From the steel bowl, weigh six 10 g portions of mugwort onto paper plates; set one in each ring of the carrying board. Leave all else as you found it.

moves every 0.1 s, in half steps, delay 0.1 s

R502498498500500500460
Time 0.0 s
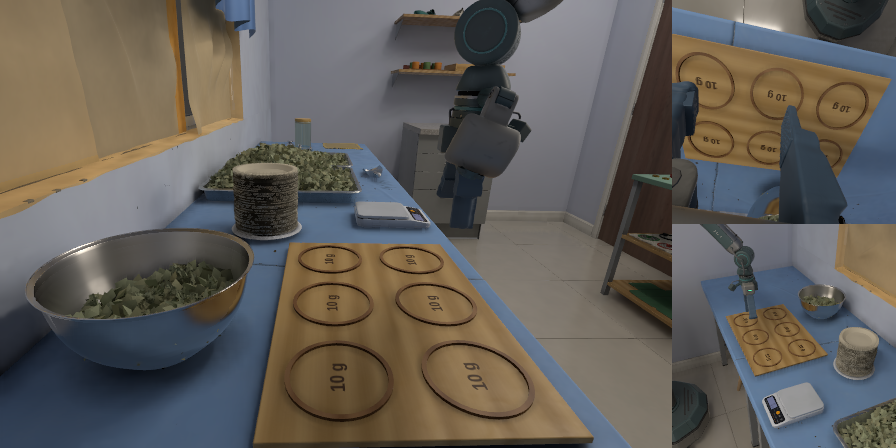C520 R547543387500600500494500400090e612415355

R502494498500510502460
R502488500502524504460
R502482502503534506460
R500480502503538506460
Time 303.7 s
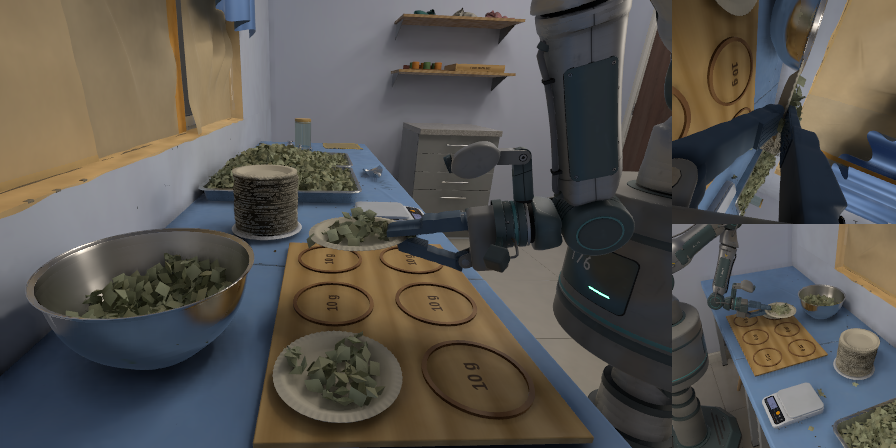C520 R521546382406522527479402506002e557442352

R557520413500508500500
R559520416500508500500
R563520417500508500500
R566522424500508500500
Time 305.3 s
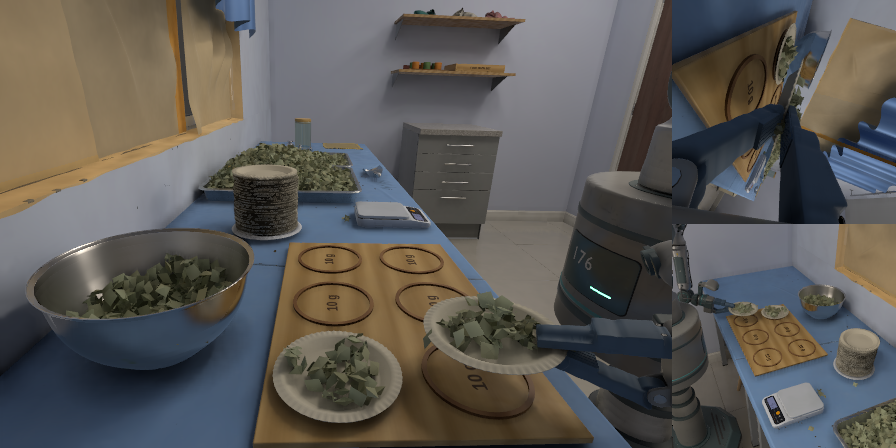C520 R557559340411522539480402509002e610451302

hold
hold
hold
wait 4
R494524505493500485500
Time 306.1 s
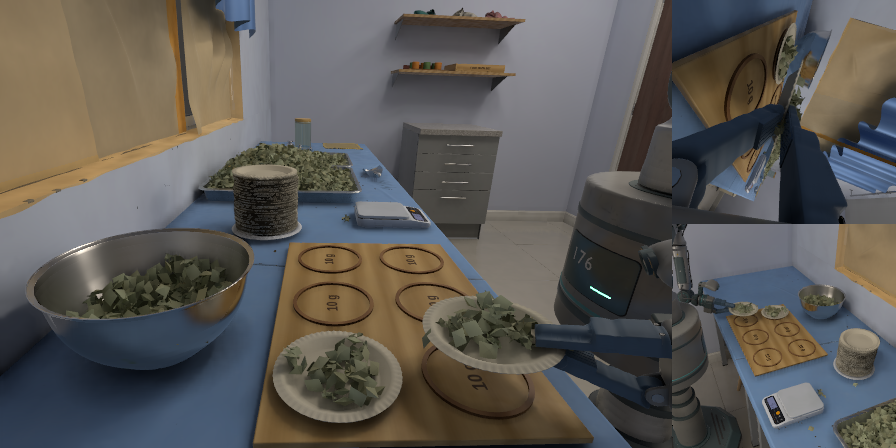C520 R557559340411522539480402509002e610452302

R488548508488500475500
R486552508489500476500
R495540502493500485510
R500518500490500483509
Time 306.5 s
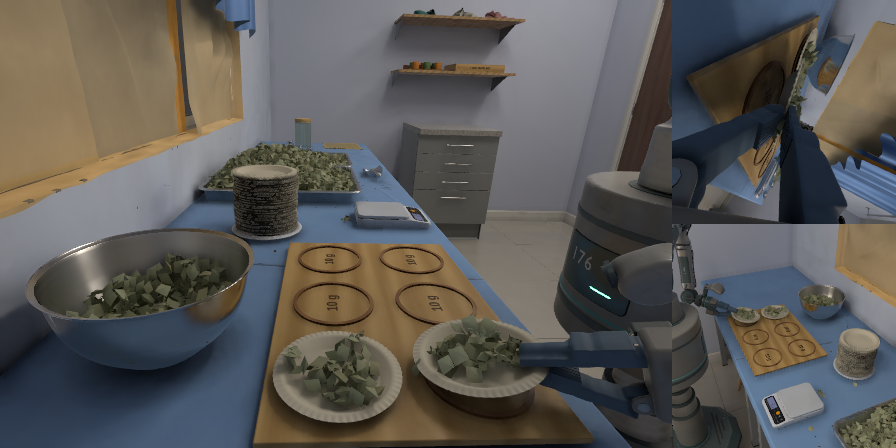C520 R554567342415535538468406514002e605451304

R501500502487500475521
R496488506486500469500
R492490506485500467519
R491496504485500467500
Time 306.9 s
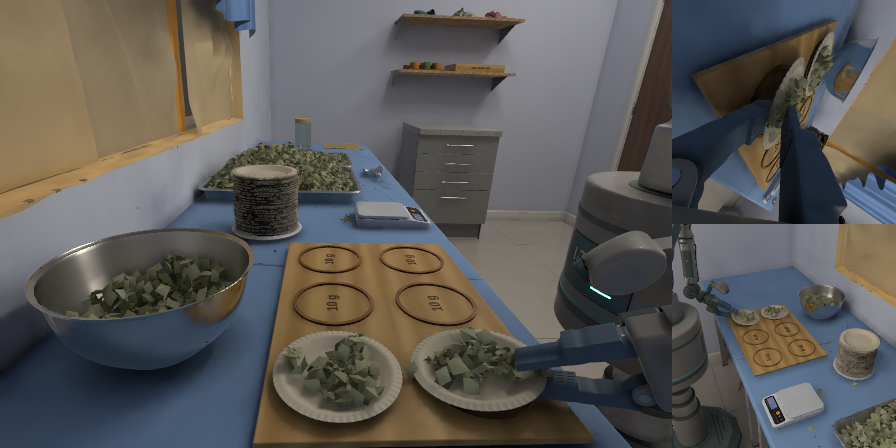C520 R554568342422552535452415521021e601443309

R492500506487500471500
R495500504492500482500
R501500502
R515500495
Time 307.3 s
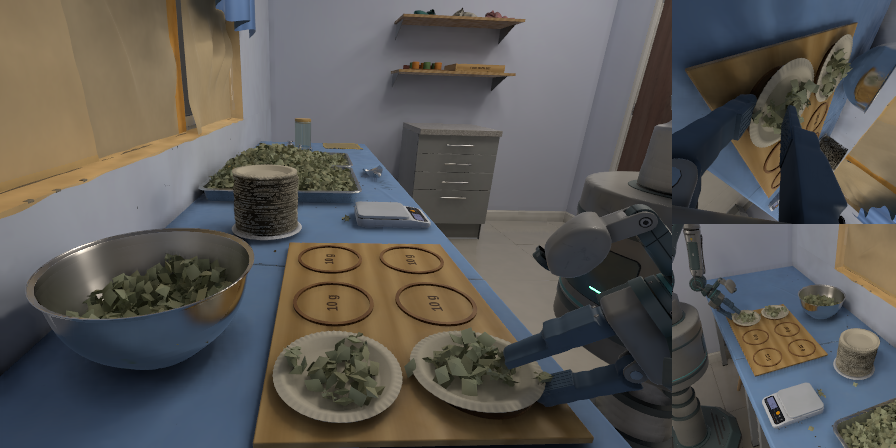C520 R552568342432567530439426527034e594431320

R526500490
R532498488
R532492488
R532456488
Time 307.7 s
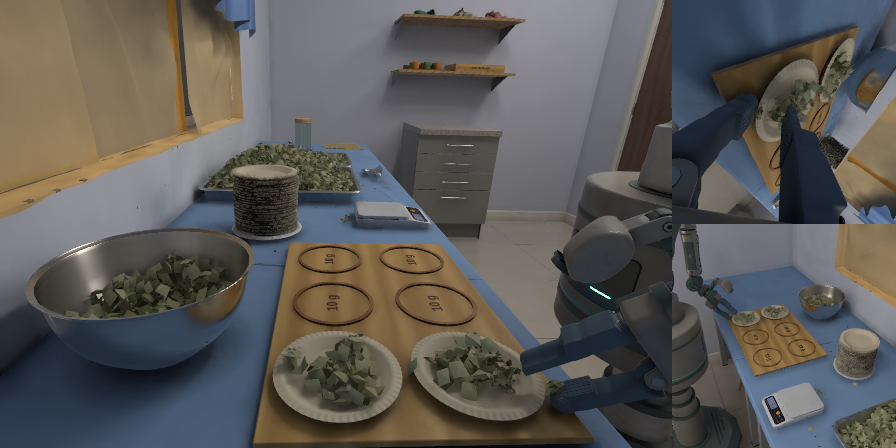C520 R557569340432567530439425527034e598431317

R528422489
R520432495
R509470500499500498500
R501496502
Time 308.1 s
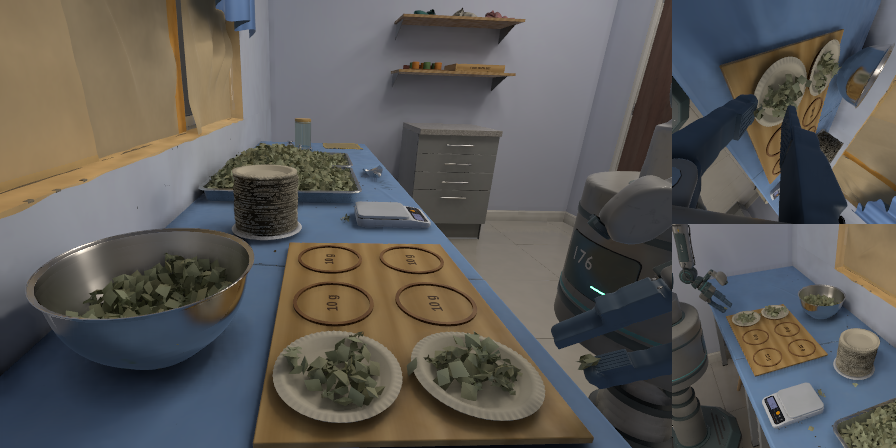C520 R562558339432567530439426527034e606420322

hold
hold
hold
hold
R467492504487510495497
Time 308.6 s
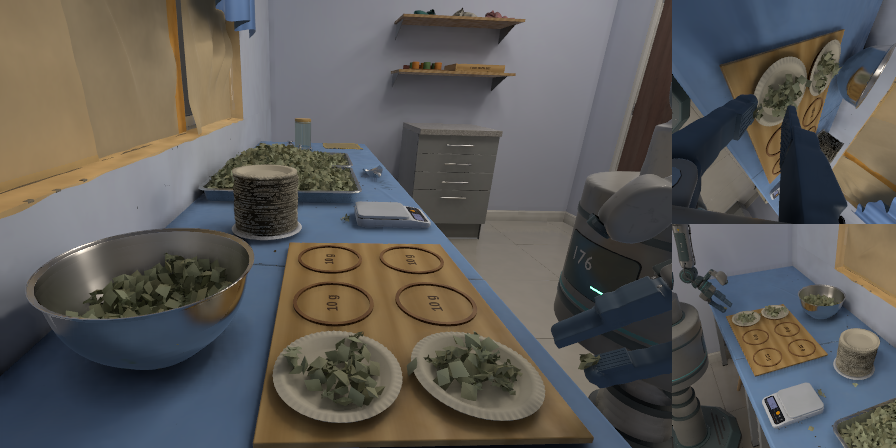C520 R561558338432567530438426527034e606420322

R432488509475518489496
R408484515469520486500
R410484518471516488500
R414480519472514491497
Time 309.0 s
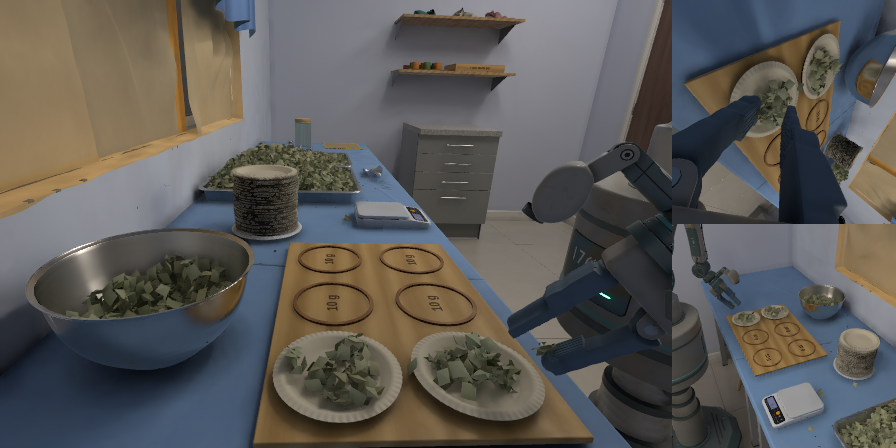C520 R548556340441576526437436544030e597414334

R416480524474512492495
R414482530474508493500
R416484534477506494500
R418482537479506495500
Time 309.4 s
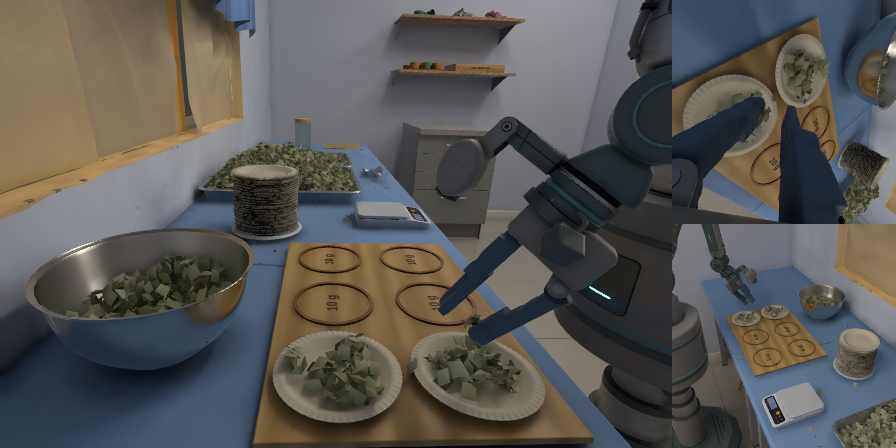C520 R530553345448584516437450559025e587409350

R419480539481504494496
R420482544482502496500
R422482547482500497500
R425482551485500497500
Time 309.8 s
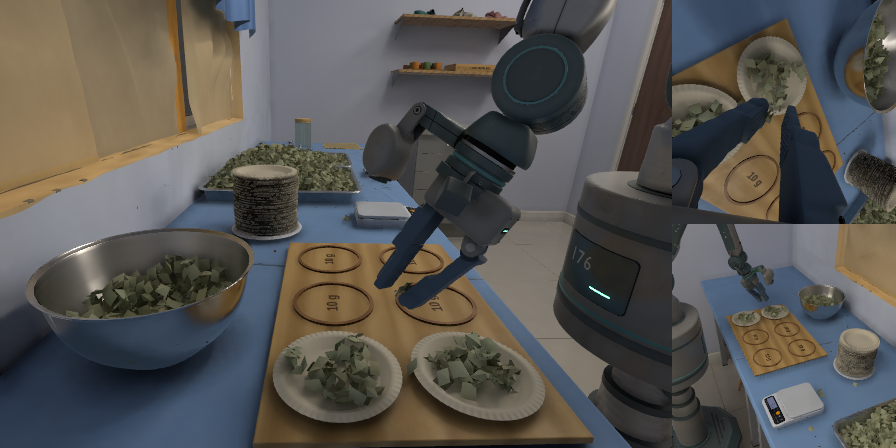C520 R514550353451587506437460567021e581407364

R426480551486498496497
R429482555487496498500
R430482560489496499500
R432484562490494498500
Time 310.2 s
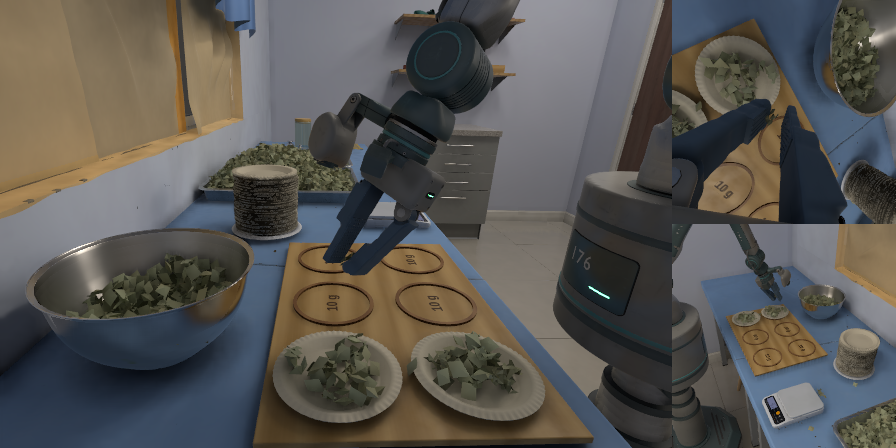C520 R499547363454589497435469569018e575408376

R433484564492494496496
R437484565493492498500
R439482568496492498500
R442482572497490497500
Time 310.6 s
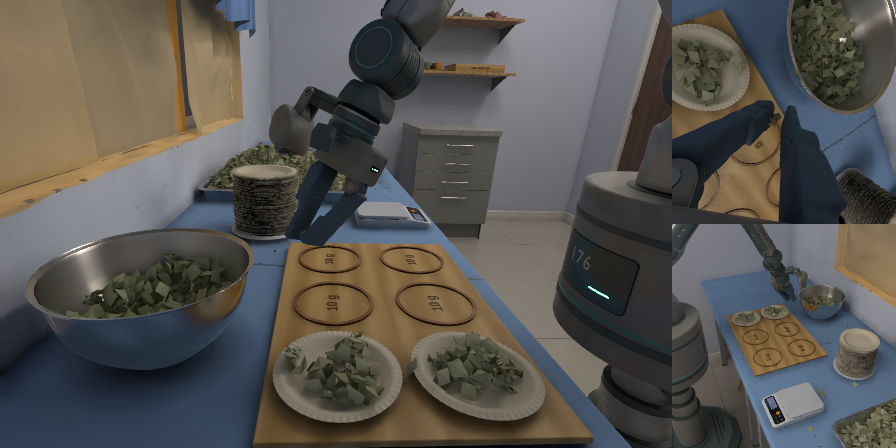C520 R485545376457589489430474567014e570410387

R444484574498490497497
R447484575499490498500
R451486575500490497500
R452484578502488496500
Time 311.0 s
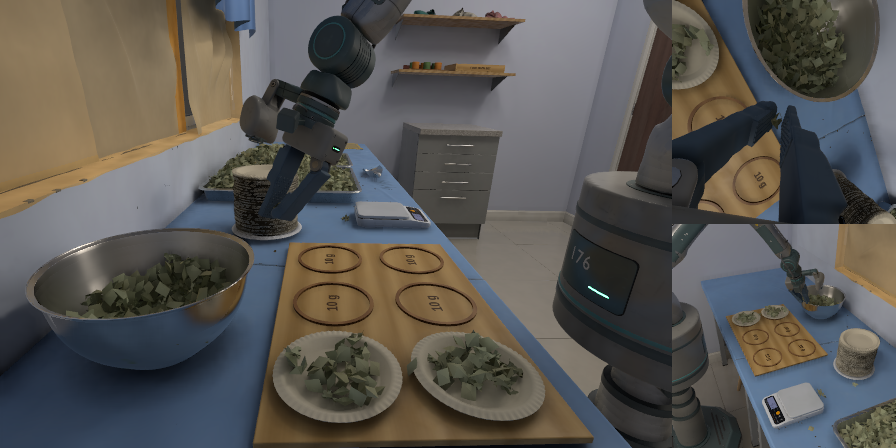C520 R474542391460590485425477562011e566414397

R455486579504488495500
R456484582505488497500
R459486582507488496497
R461486584509488495500
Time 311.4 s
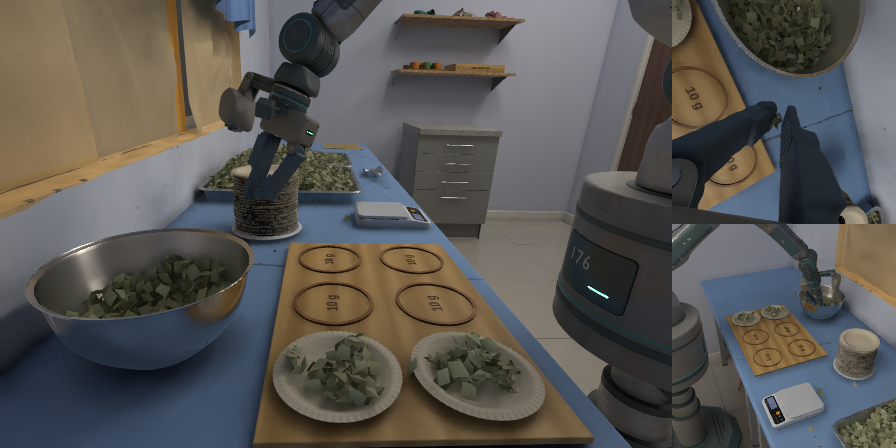C520 R464539407465592484419479555011e562420405

R465486584509488495496
R467486586512488496500
R471486589512490494500
R472486589514490493500
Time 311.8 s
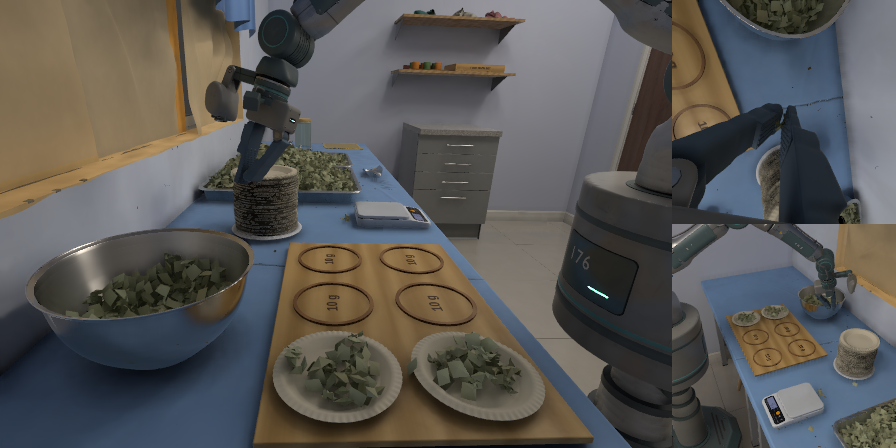C520 R457537424470594487414479546004e557427413

R475486589515490493495
R477486591515492493500
R480486591517494493500
R482486594519494492500
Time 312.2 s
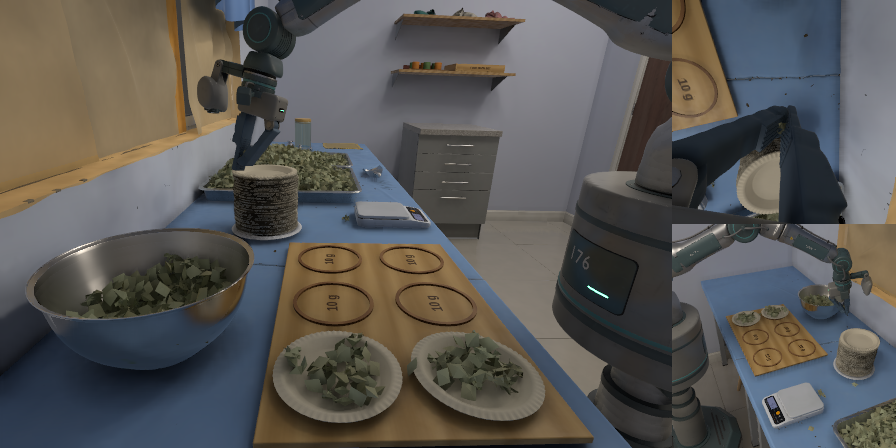C520 R451535443476597494410480539000e553437420

R484488586519494495500
R492492557
R499494520506500500500
hold
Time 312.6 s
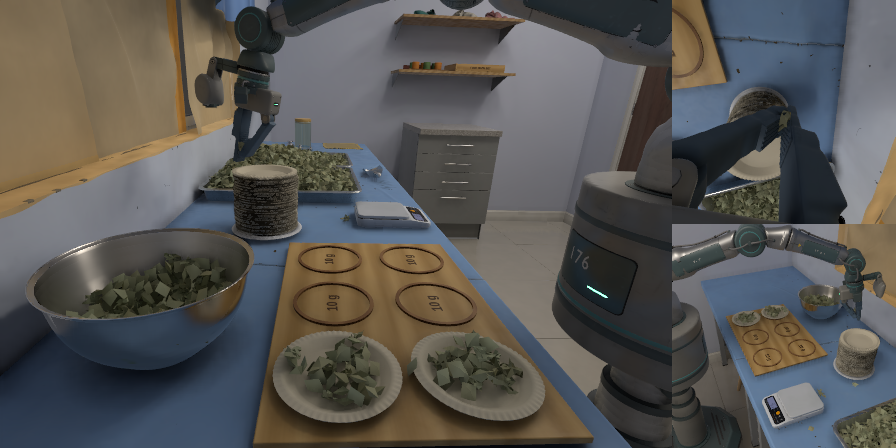C520 R448534457479598503408480534000e550448425

hold
hold
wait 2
R504498494
hold
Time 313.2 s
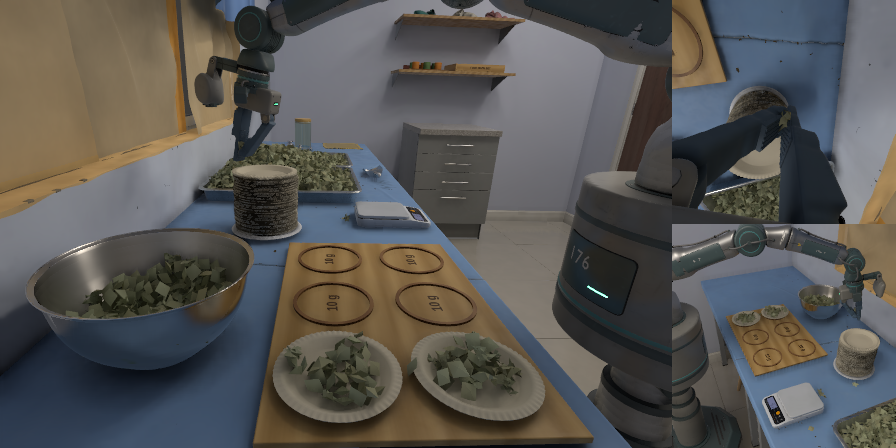C520 R448533457479598504408479534000e550448425

hold
hold
R515508531
R527520562
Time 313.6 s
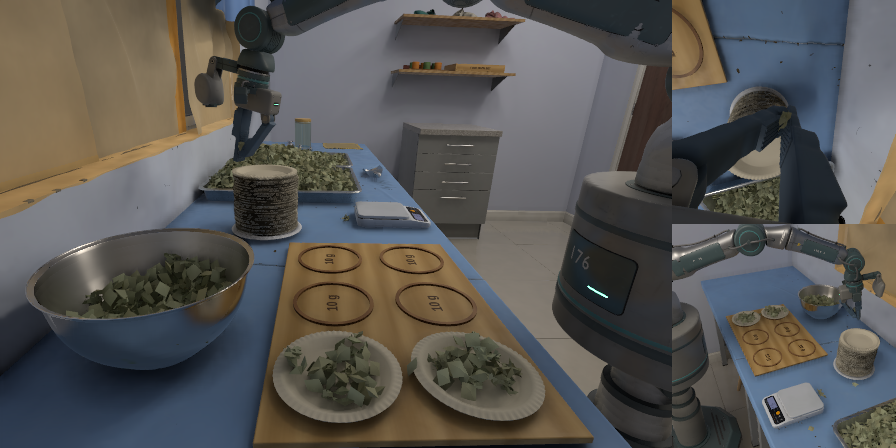C520 R448533457479598504408479534000e550447425

R534530575
R525532557
R517534528
R507534508
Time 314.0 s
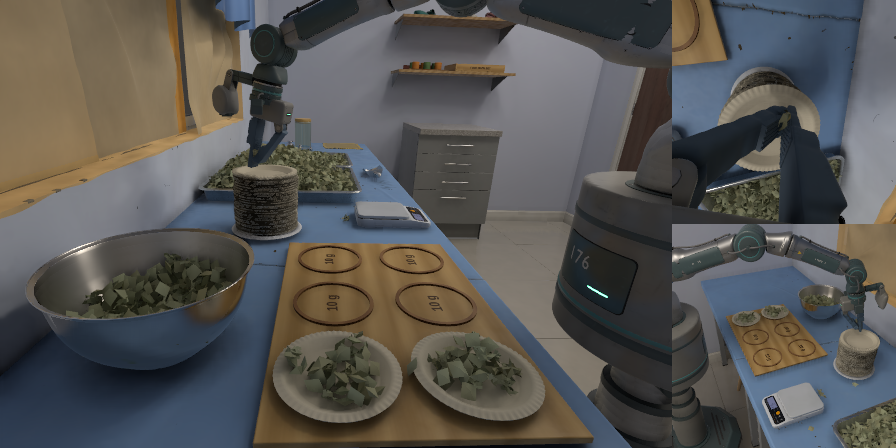C520 R453540470479598504408479534000e551450431

R504526499
R503516497
hold
hold
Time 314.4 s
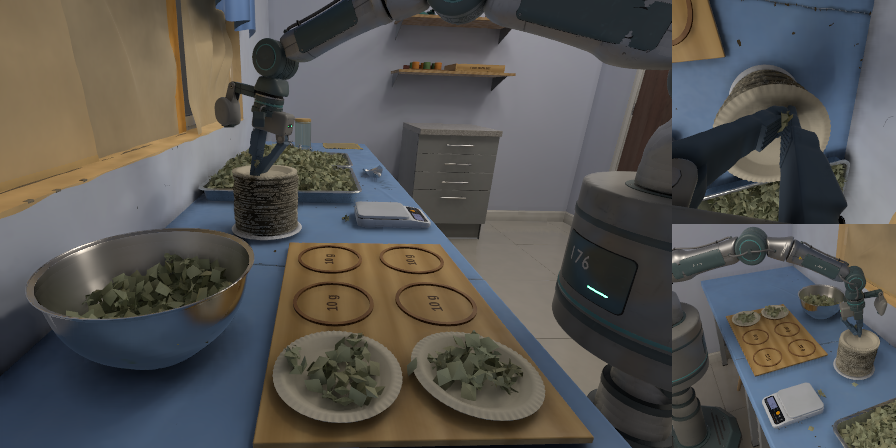C520 R454545470479598504408479534000e551453433

hold
R502500499
R504502499
R504504499500498500500
hold
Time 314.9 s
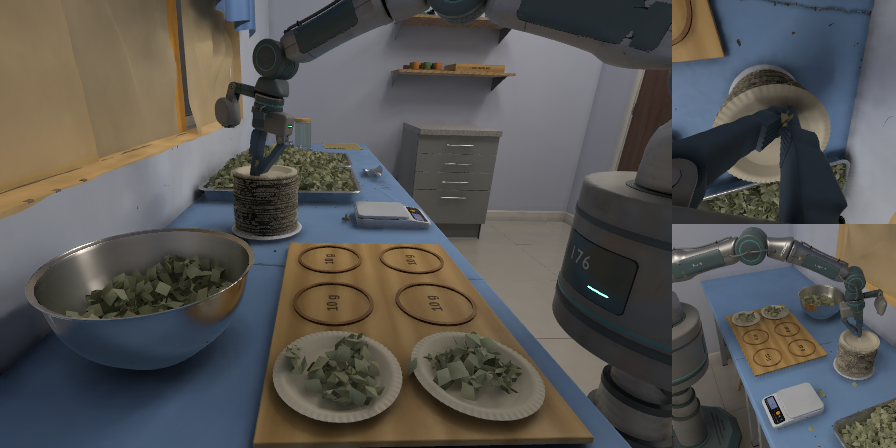C520 R454545470479598504408479534000e551453433

hold
R504482499
R502464493
R491456469
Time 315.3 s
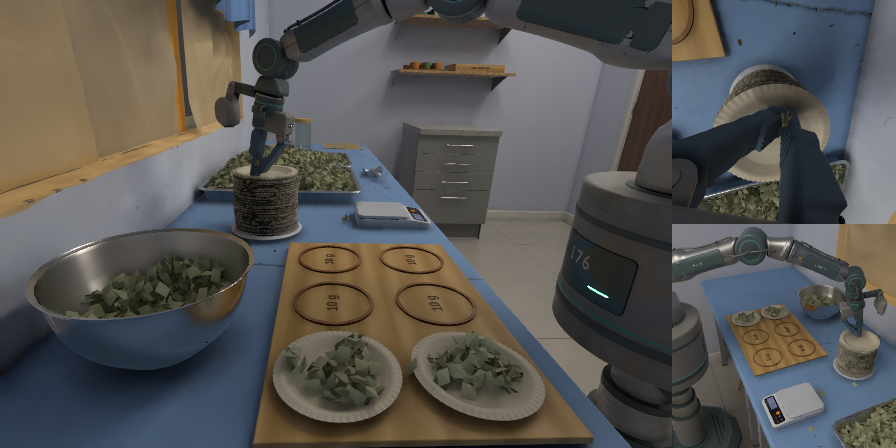C520 R454544471479598504408479533000e551453433

R482470438
R474486422
R477502423
R486516450
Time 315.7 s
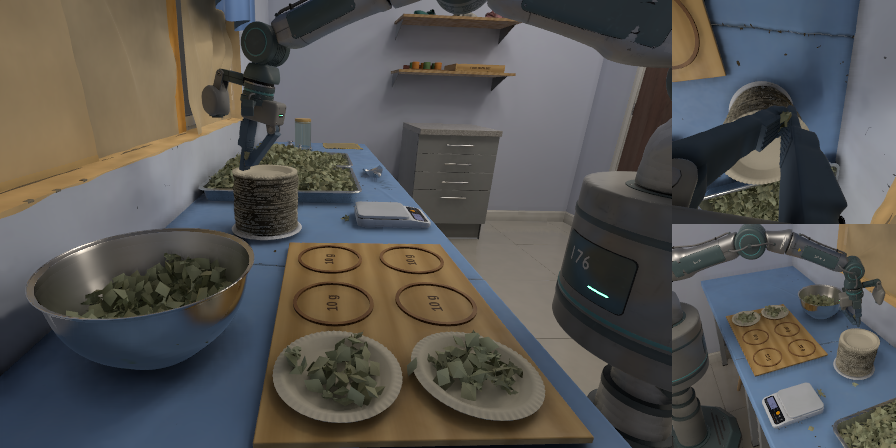C520 R449539459479598504408479533000e550450427

R496522478
R502516495
hold
hold
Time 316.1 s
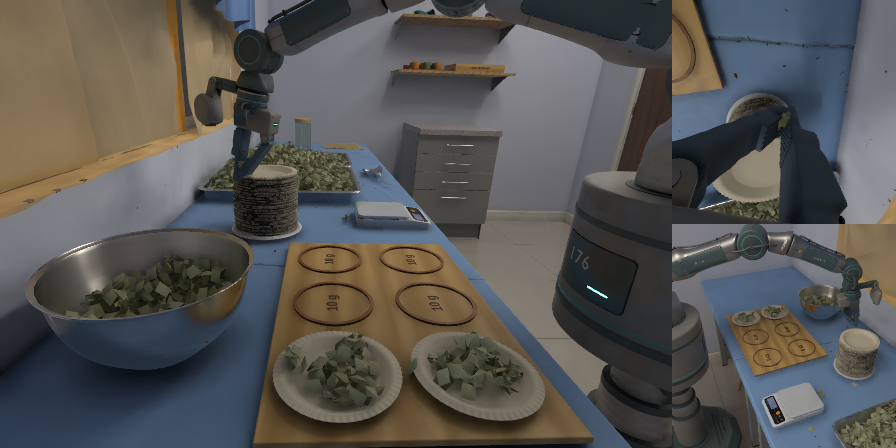C520 R448543455480598504408480533000e548451424

hold
hold
hold
R505496509
R509496520
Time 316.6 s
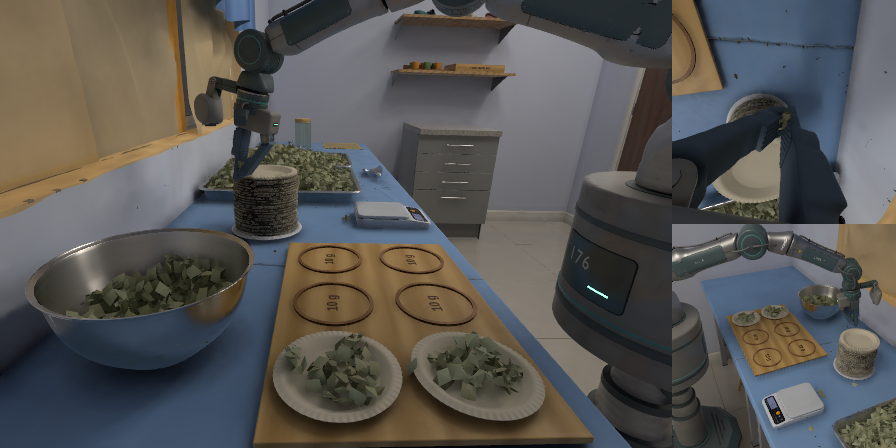C520 R448543455479598504408479533000e548451424

R515494529
R514494527
R511494517
hold
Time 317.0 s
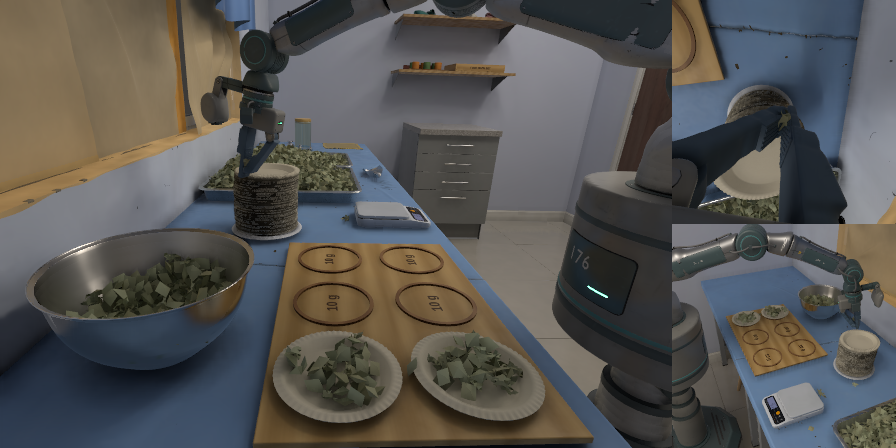C520 R450543460479598504408479533000e549451427

R504496499
hold
hold
hold
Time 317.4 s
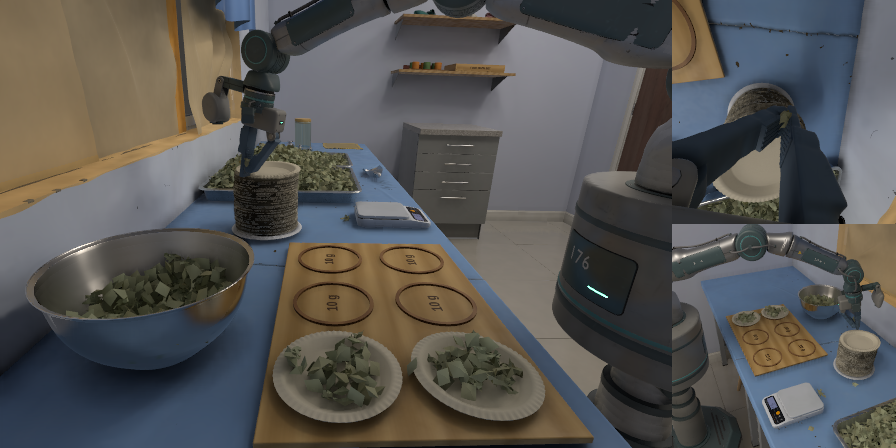C520 R450543461479598504408479533000e549451427

R506496504
R507496508
R507496508
hold
hold
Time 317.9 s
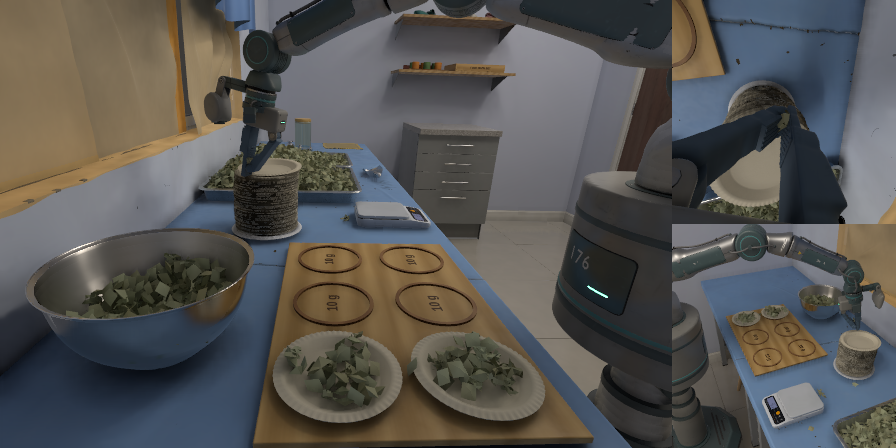C520 R451542462479598504408479533000e550451428

hold
R505498507
R507498514
R508496512
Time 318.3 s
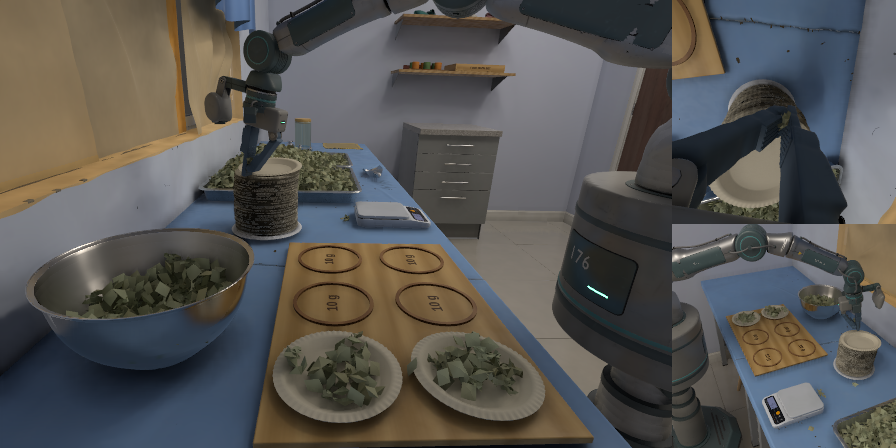C520 R451543463479598504408479533000e550451428

hold
hold
hold
R500496494
R499490490
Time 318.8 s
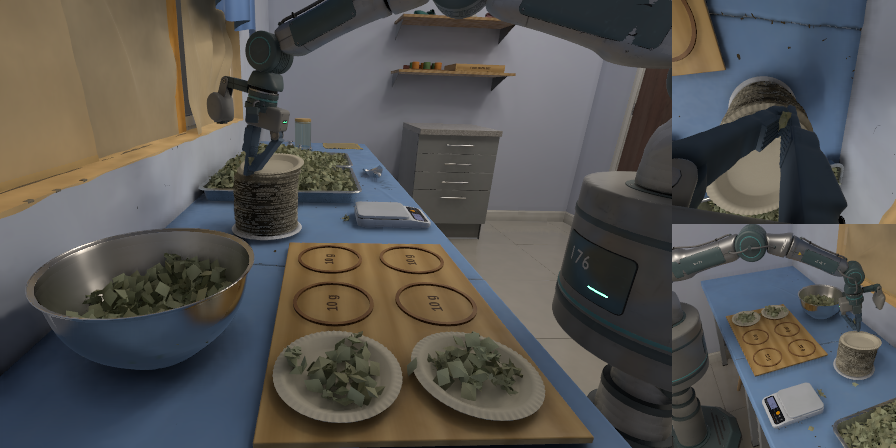C520 R451542464479598504408479533000e550451429

R501474491
R502460495
R504466499
hold
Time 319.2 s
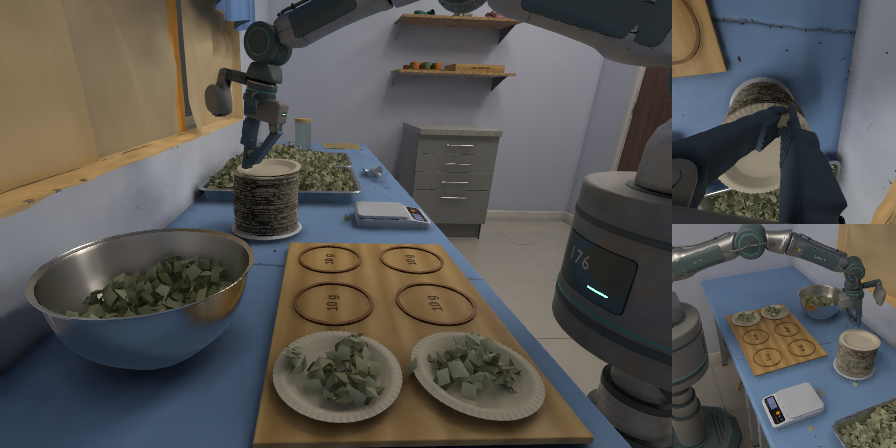C520 R451538463479598504408479533000e550449428

hold
hold
R503496497
R506494504510500503500
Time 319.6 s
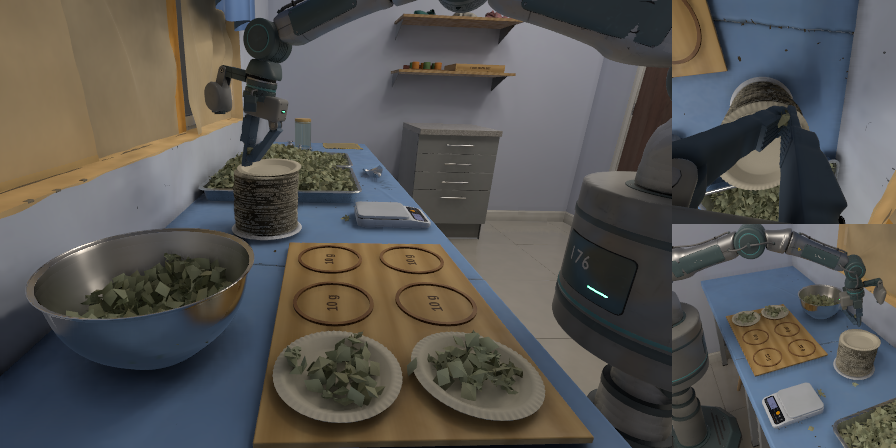C520 R451537463479598504408479533000e551449428

R507492519524500506500
R511486530533500509500
R512486534536496512500
R510486535535494515500
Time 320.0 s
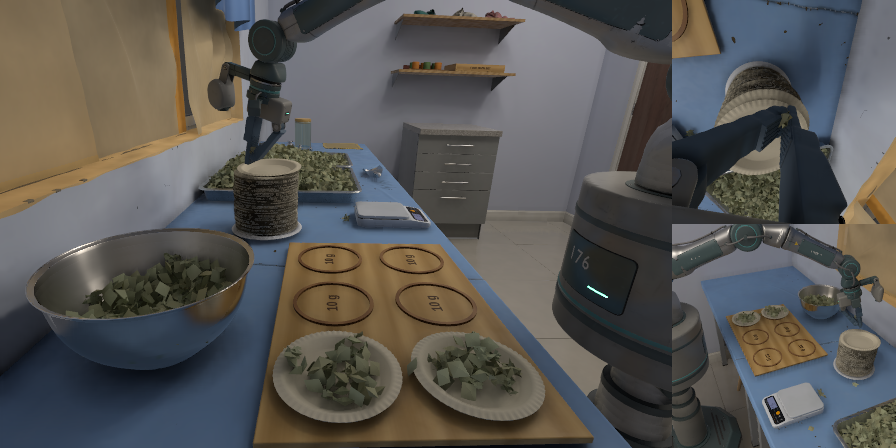C520 R452536468475595519409470529000e552443426

R509486533531490516500
R509486531527488516500
R510486528525484517500
R510490524521482519510
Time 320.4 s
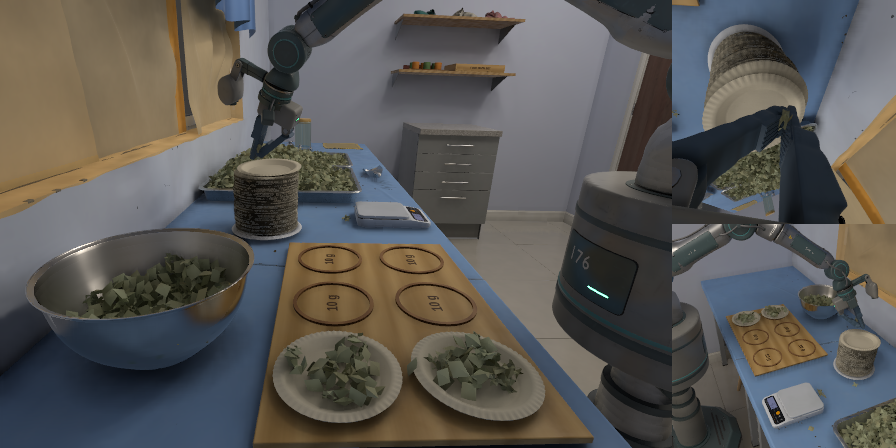C520 R453534474463586535412456515000e557434424

R508490521516482518508
R509492518511480518509
R508492516507478519500
R511494514504476520506
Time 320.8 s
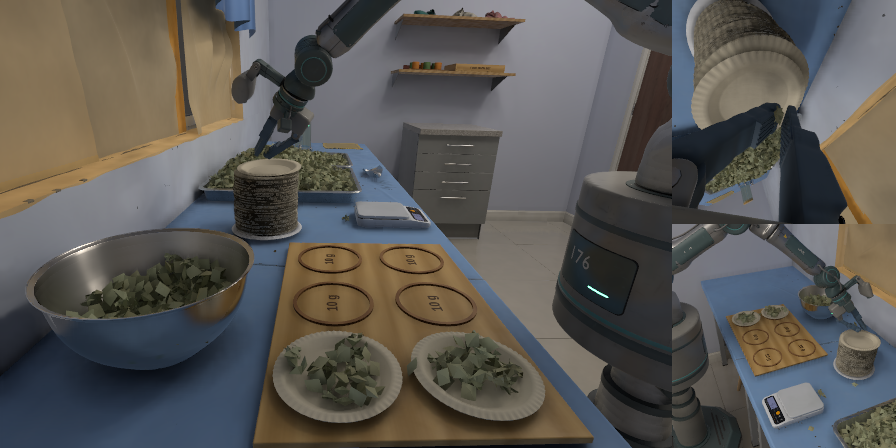C520 R455533479447577537417444498006e561429426

R511494514502476520500
R510494515497476521504
R512496513494476519500
R513496511492474517505
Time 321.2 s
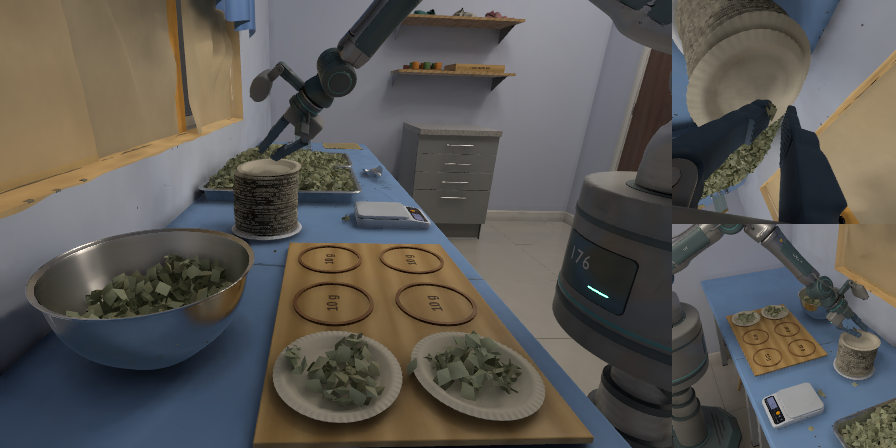C520 R456532482432568527427433485016e565426431

R517496511489472515500
R522494515486472514500
R528494518486472514500
R533492522485472511500
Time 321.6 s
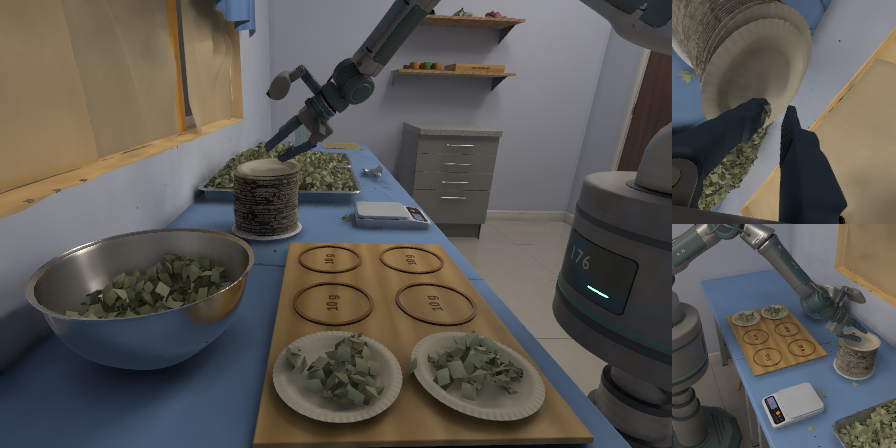C520 R459531485422562508438425478021e569428440

R540492522485472509500
R545492522483470506500
R547494521483470505500
R546496521485468501500
